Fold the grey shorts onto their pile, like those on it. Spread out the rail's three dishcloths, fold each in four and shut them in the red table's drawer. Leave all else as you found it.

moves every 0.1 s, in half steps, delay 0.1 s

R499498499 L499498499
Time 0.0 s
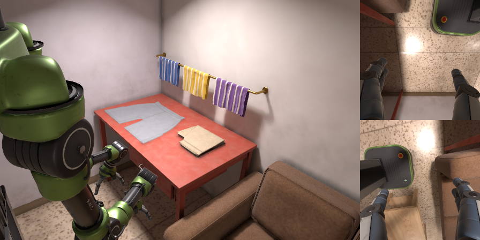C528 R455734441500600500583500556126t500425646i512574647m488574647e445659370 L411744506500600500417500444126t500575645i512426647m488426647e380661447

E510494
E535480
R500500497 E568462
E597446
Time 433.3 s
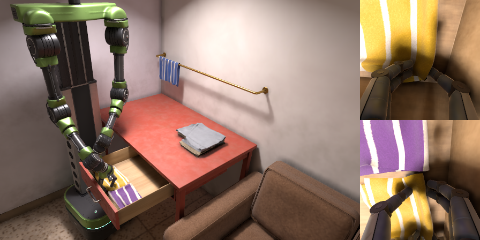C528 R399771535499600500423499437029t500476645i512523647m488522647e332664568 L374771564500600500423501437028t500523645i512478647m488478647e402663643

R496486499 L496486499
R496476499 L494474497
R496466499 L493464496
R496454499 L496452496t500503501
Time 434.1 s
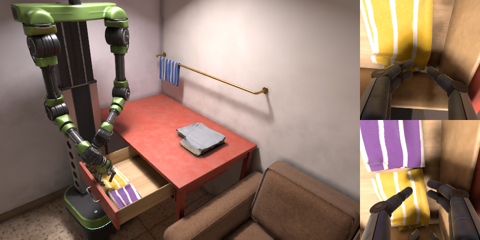C528 R398759534499600500423499437029t500476645i512523647m488522647e327664572 L374759564500600500423500437028t500523646i512478647m488478647e403664649

R513440507 L510440510t500500499
R517440511 L514440514
R521440513 L517440517t500498500
R524442515 L520442520t500499500
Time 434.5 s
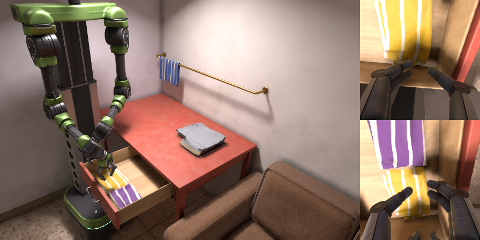C528 R401748535499600500423499437029t500476645i512523647m488522647e324663574 L376748565500600500423500437029t500524645i512478647m488478647e404664656

R526444514 L521444521
R524450515 L523452520
R523458514 L518458518
R518470513 L516470515
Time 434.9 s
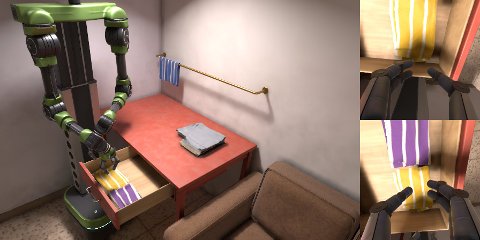C528 R405739538499600500423499437029t500476645i512523647m488522647e323663575 L380739569500600500423500437029t500523645i512478647m488478647e405663662

R514478508 L511478511
R509488506
L501494504
hold
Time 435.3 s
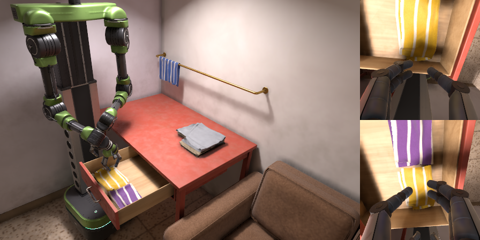C528 R408735539499600500423499437029t500476645i512523647m488522647e323663574 L382735570500600500423500437029t500523645i512478647m488478647e405663665

hold
hold
R504496490496500499500t500496500i500503500m500504500 L506500497499500499500t500504500i500496500m500496500
R513492479492500497500 L514500491496498496500
R528484460482498496500t500497500i500503500 L532498479491496494500
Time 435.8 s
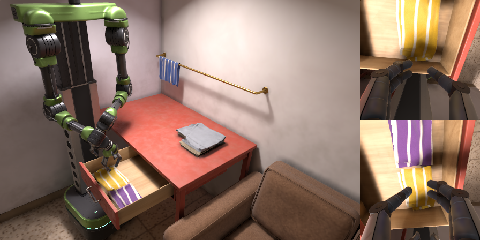C528 R408735538500600499423499437032t500475645i512524647m488523647e323663574 L382735570501600500423501437032t500525645i512476647m488476647e405663666

R541480447473496493500 L549496470487496490500
R553472435466494492500 L569494459483496486500
R562468426460492492500 L583492453479498482500
R566462425458492492500 L593490451477498477500
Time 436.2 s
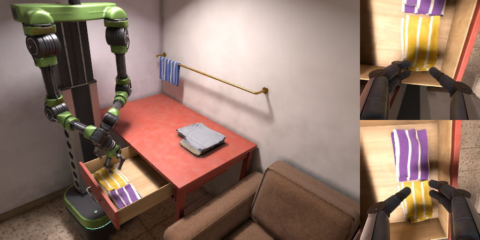C528 R416731528504598483424492436036t500473645i512526647m488526647e327664572 L392735564507599492424500435036t500527645i512474647m488474647e404663665

R565458426456492493500 L599488451476500476500
R563454430458490495500 L602484454476500473500
R562452435458490495500 L602482457477502472500
R559452440458490495500 L603478461480502469500
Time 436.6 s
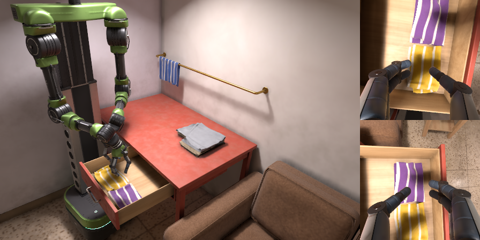C528 R429723512510589455428476435036t500473645i512526647m488526647e335663567 L412732554523594476424502435036t500527645i512474647m488474647e402663663

R556450446458490495500 L604476466480504466500
R555448450459488496500 L606474470480504466500
R552448456460488497500 L607470474481504465500
R551446460460488497500 L607468477483504463500
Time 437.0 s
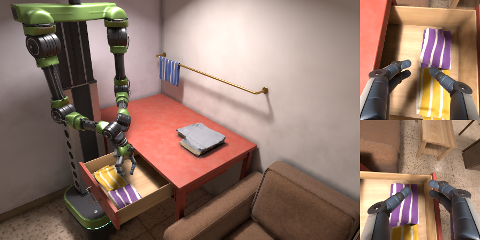C528 R438715503515577438431463438036t500473645i512526647m488526647e339663565 L429728548538586466424508436036t500527645i512474647m488474647e401663662

R549446464460488497500 L607464480484504462500
R549444470462488499500 L606462484487504462500
R548444474462488499500 L605460488488504460500
R547444479460486500500 L603458492491504458500
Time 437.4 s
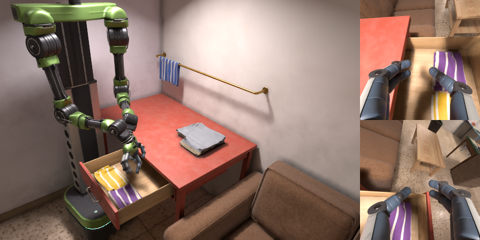C528 R449704496521558421435448444036t500473645i512526647m488526647e346662563 L451721544557570457426521437036t500527645i512474647m488474647e401663659

R545446483462486502500 L603456498491504455500
R542448488460486503500 L600452501493506456500
R541448493463486503500 L598452504496506456500
R541450498463486503500 L593450505498504456500
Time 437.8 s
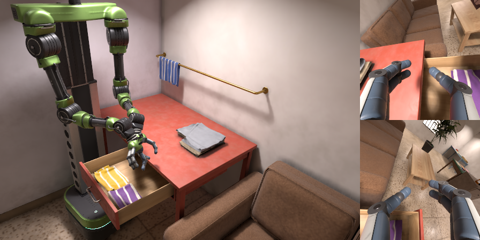C528 R456696493527541413440437452036t500473645i512526647m488526647e349661563 L468713544570553452430536438036t500527645i512474647m488474647e401664657

R538452501465486504500 L589450509500504455500
R538454507463486506500 L585450514500504455500
R535456510465486507500 L581450515501504456500
R534460514465486507500 L576450517504504456500
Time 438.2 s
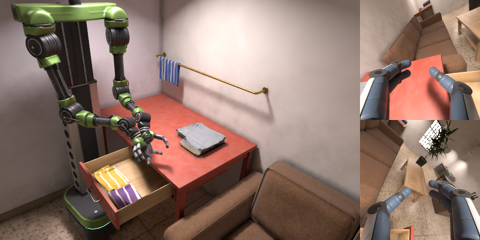C528 R464687493534522408446425462036t500473645i512526647m488526647e352661563 L484704545580533450440553440036t500527645i512474647m488474647e402664655

R533462515468486507500 L574450517507504456500
R531464520468486507500 L569450518508504458500
R531466522468484507500 L565452519510504456500
R530470527466484509500 L561452521511504458500
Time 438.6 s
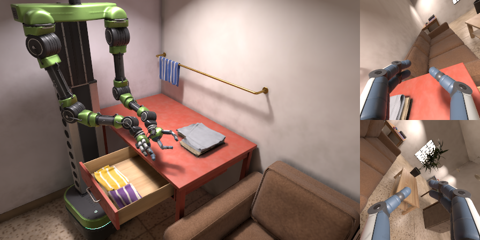C528 R470680496541505409452416474036t500473645i512526647m488526647e354660563 L498695548584513448455569444036t500527645i512474647m488474647e403664653

R528474528468486510500 L557452522512504456500
R526476531469486511500 L554454522514504458500
R526478531469486511500 L548456522514504458500
R524482535470486510500 L544458521515504459500
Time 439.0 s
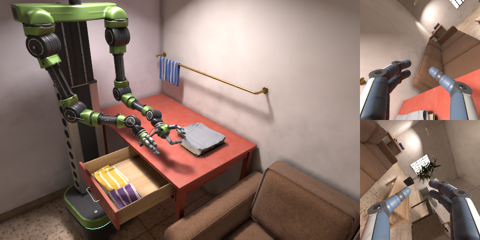C528 R476675501550490414460409487036t500473645i512526647m488526647e356660564 L508687552584495446474583451036t500527645i512474647m488474647e404664651

R523484537470486510500 L541458521517502460500
R521484538470486510500 L540460520518502462500
R520488539470486513500 L535462518518502462500
R520492542470488513500 L531464517520504460500
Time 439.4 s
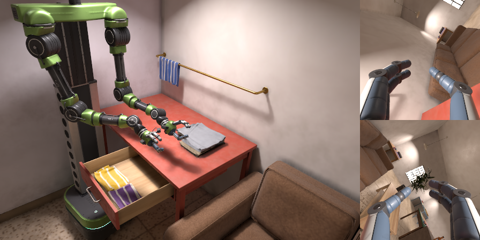C528 R480672507558478421466406501036t500473645i512526647m488526647e357659565 L516679555579480443494592461036t500527645i512474647m488474647e406664649

R519494541470488513500 L527466515521504462500
R517496540473488513500 L523470511521504465500
R513496535477490511500 L518474507518502470500
R507498527483492509500 L511480503514502477500
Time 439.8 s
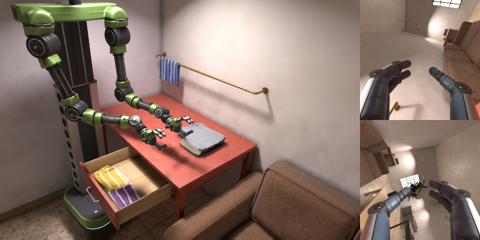C528 R484671516566470431474405517036t500473645i512526647m488526647e358659567 L521673557571470437517595474036t500527645i512474647m488474647e409663648

R503500520486494506500 L506486503510502484500
R500500511 L501492501
L499494501501500496500
hold
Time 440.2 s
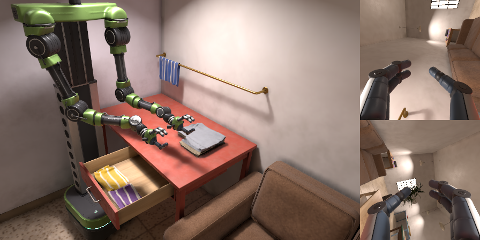C528 R485671518569468435476405522036t500473645i512526647m488526647e358659567 L522671557569468435523595478036t500527645i512474647m488474647e409663648

L497498500
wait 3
R496498499 L497498500
R494496497
L496496499
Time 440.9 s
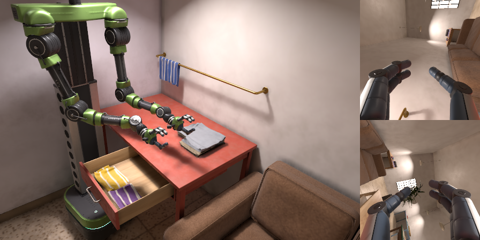C528 R485671518569468435476405522036t500473645i512526647m488526647e358659567 L522671557569468435523595478036t500527645i512474647m488474647e409663648

hold
hold
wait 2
B500500503
B500500510
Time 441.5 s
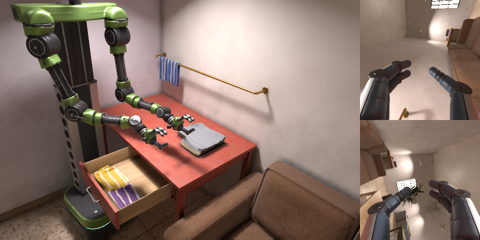C528 R485671518569468435476405522036t500473645i512526647m488526647e357659567 L522671557569468435523595478036t500527645i512474647m488474647e409663648

B500500518
B500500525
B500500532
B500500539
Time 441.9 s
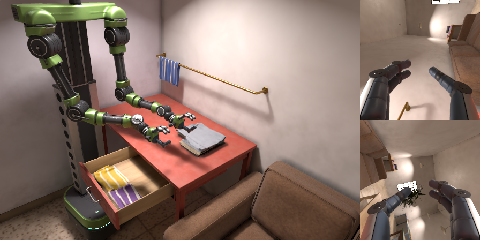C528 R490671524572468438475405521036t500473645i512526647m488526647e360659567 L525671565572468438524595479036t500527645i512474647m488474647e408663650

B500500545
B499501552
B499501558
R497498502 B500500563
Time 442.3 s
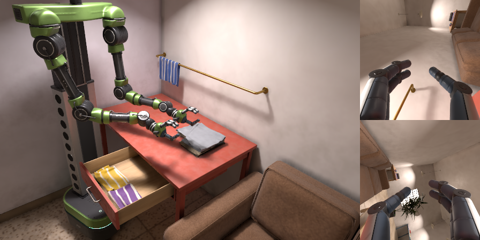C528 R502671543579468448473405517036t500473645i512526647m488526647e367659569 L531671589579468448527595482036t500527645i512474647m488474647e404663658

B500500567
B499500572
B499500576
B500500579
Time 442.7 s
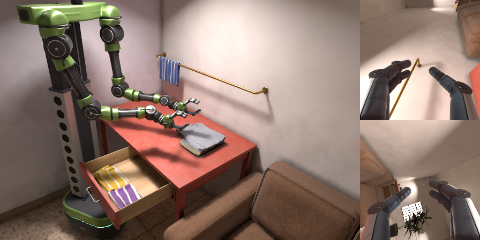C528 R515671575588468465470405512036t500473645i512526647m488526647e378659574 L535671625588468465530595488036t500527645i512474647m488474647e397663668

B500501582
B500501584
B499501585
B499500585
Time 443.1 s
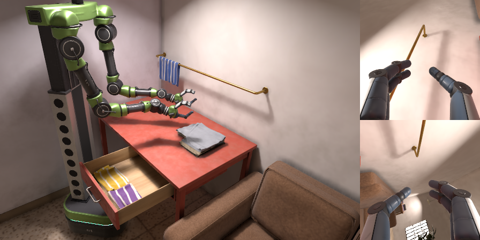C528 R522671616594468487468405504036t500473645i512526647m488526647e389659582 L529671669594468487532595495036t500527645i512474647m488474647e385663677

B499500585
B500500585
L498498498 B500501584
B500500581
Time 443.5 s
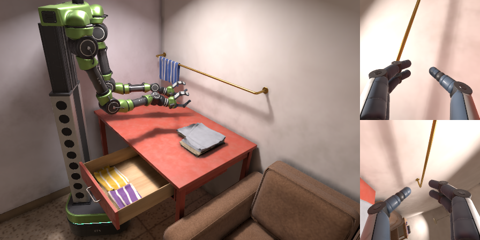C528 R517671664594468514468405495036t500473645i512526647m488526647e401659596 L509671718594468514532595505036t500527645i512474647m488474647e367663685

B499500578
B499500575
B500501572
B500501567
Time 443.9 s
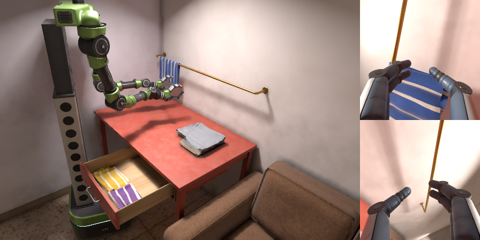C528 R505671697589468533470405489036t500473645i512526647m488526647e405659605 L487671748589468533530595511036t500527645i512474647m488474647e356663687

B500500562
B499500557
B500500551
B500500545
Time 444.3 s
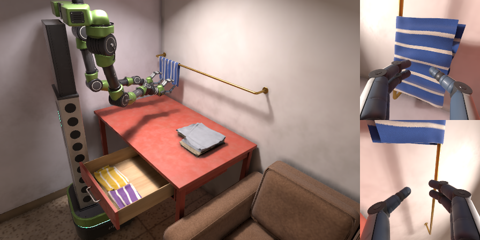C528 R489671725581468549472405483036t500473645i512526647m488526647e407659615 L461671772581468549528595516036t500527645i512474647m488474647e344663687

B500500538
B499501531
B500500524
B500500517
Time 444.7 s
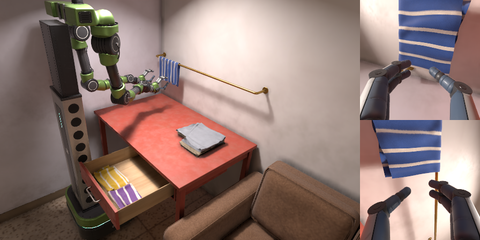C528 R475671742574468559475405480036t500473645i512526647m488526647e408659623 L441671784574468559526595520036t500527645i512474647m488474647e336663686

B500500509
hold
hold
E501499
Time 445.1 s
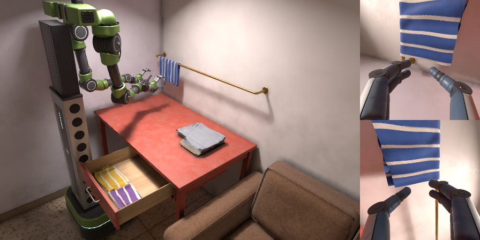C528 R472671745573468560475405479036t500473645i512526647m488526647e408659624 L438671786573468560525595521036t500527645i512474647m488474647e335663685

E515488
E537471
E556456
E556455
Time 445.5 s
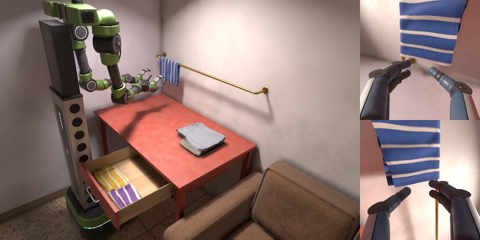C528 R472671745573468560475405479036t500473645i512526647m488526647e408659624 L438671786573468560525595521036t500527645i512474647m488474647e335663685

E538469
hold
hold
hold
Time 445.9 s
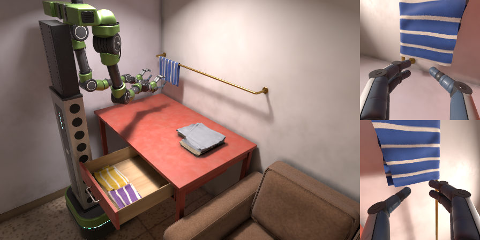C528 R472671745573468560475405479036t500473645i512526647m488526647e408659624 L438671786573468560525595521036t500527645i512474647m488474647e335663685

hold
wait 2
R499500498 L500500497
R500508497e501510502 L500508497e501510502
R500522497e501524502 L499522498e501524502
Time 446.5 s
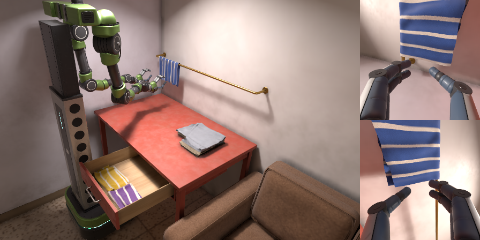C528 R472671745573468560475405479036t500473645i512526647m488526647e408660624 L438671786573468560525595521036t500527645i512474647m488474647e335664685

R500538497e501540502 L499538498e501540502
R499552498e500548503 L499552498e501548502
R499562498e501550504 L500560497e502552503
R499558498e500550503 L500558497e501552502
